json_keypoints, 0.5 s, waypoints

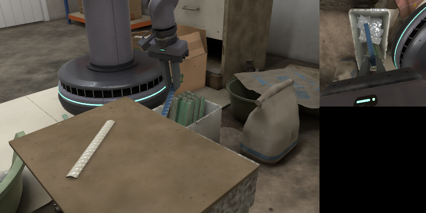R 325 0 282, -6 21 -98, -97 -24 0, 19. Camera 935 -594 653, -66 58 -47, 67 74 -4
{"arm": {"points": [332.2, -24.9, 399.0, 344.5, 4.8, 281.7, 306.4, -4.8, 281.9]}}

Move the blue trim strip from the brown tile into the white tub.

{"arm": {"points": [332.1, -22.6, 384.2, 353.6, 8.7, 267.0, 299.0, -5.0, 266.8]}}
